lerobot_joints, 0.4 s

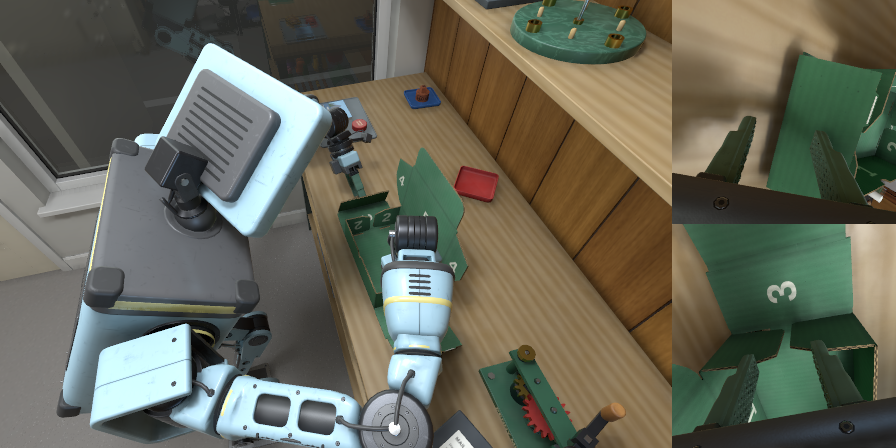R joints 129 32 -84 100 -86 91 -23, 531 -109 82, 8 10 -99, -100 -3 -8, 48. L joints 108 64 -69 113 -79 65 -129, 520 219 49, 20 -56 -80, 4 -81 58, 50. Torso joints 295. Base. Camera 294 -489 816, 14 62 -77, 97 -26 -4
{"right_j1.pos": 129.4, "right_j2.pos": 32.0, "right_j3.pos": -83.6, "right_j4.pos": 100.3, "right_j5.pos": -86.1, "right_j6.pos": 91.3, "right_j7.pos": -23.2, "right_grip.pos": 44, "left_j1.pos": 108.3, "left_j2.pos": 63.8, "left_j3.pos": -69.5, "left_j4.pos": 112.5, "left_j5.pos": -78.8, "left_j6.pos": 65.0, "left_j7.pos": -129.2, "left_grip.pos": 46, "t1.pos": 295.3, "forward.pos": 0.0, "left.pos": 0.0, "turn_left.pos": 0.0}

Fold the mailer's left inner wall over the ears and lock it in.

{"right_j1.pos": 128.7, "right_j2.pos": 32.1, "right_j3.pos": -84.1, "right_j4.pos": 100.6, "right_j5.pos": -86.5, "right_j6.pos": 90.9, "right_j7.pos": -23.4, "right_grip.pos": 45, "left_j1.pos": 102.5, "left_j2.pos": 65.2, "left_j3.pos": -69.2, "left_j4.pos": 118.8, "left_j5.pos": -83.3, "left_j6.pos": 44.1, "left_j7.pos": -122.7, "left_grip.pos": 46, "t1.pos": 296.1, "forward.pos": 0.1, "left.pos": 0.1, "turn_left.pos": 0.0}
